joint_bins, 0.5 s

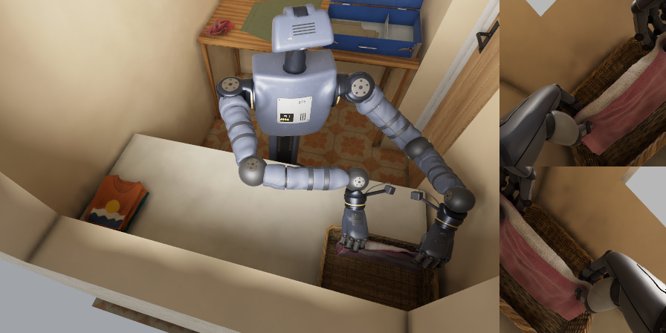R joints 85 -9 -90 77 40 -89 89, 570 160 167, 14 -1 -99, 99 -5 14, 3, tips 15 41 122, 22 60 126, 4 58 125, -13 53 122, -28 55 109. L joints 42 46 -17 87 66 -75 -17, 625 342 167, 12 -7 -99, -86 49 -14, 4, tips 19 -40 123, 21 -60 126, 4 -59 126, -13 -53 121, -28 -55 109. Torso joints 654. Base. Camera 897 -134 1110, -56 -4 -82, 2 100 -6

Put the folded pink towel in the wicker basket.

112 128 121 120 119 139 130 0 128 128 128 128 128 128 128 128 128 128 128 128 128 128 128 117 123 123 119 123 139 120 0 128 128 128 128 128 128 128 128 128 128 128 128 128 128 128 128 128 128 128
